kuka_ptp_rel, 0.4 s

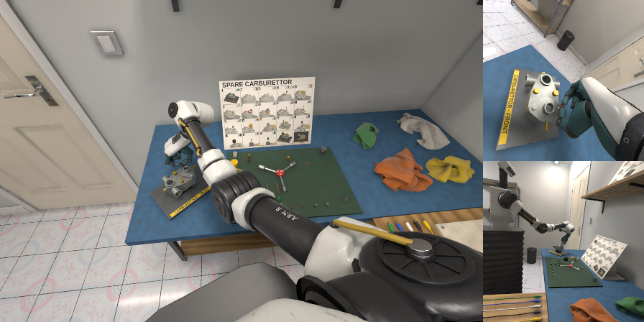R joints 51 -9 53 29 -92 -70, 599 -43 108, -1 -1 -100, 17 99 -1, 1, tips 17 34 107, 19 57 108, 6 44 68, -10 41 60, -21 40 54. Torso joints 395. Base. Head -26 49. Camera 69 -36 694, 58 -28 -76, -43 -90 1

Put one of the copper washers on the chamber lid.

PTP_REL {A1 -0.15, A2 0.07, A3 -0.56, A4 0.03, A5 0.59, A6 -0.40}
GRIP(0.0)
